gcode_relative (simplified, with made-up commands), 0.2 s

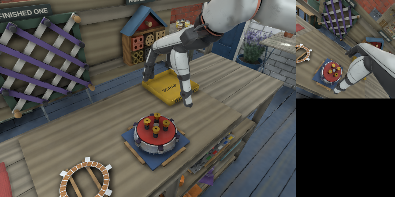R 534 68 310, 0 0 -100, 100 0 0, 136, tips 21 -16 175, 34 148 177, 9 149 178, -14 57 96, -30 55 88. Base. Camera 238 390 614, 59 -51 -63, -63 -77 3

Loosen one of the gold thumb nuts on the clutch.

G91 G1 X0.4 Y0.6 Z-6.4 A-0.1 B0.0 C-0.5 S125.5
M100 (thumb) 0.2 9.6 0.9
M100 (index) 0.6 -13.2 1.1
M100 (middle) -0.1 -11.0 0.0
M100 (ring) -0.1 -0.9 -1.1
M100 (little) -0.9 0.9 -5.5
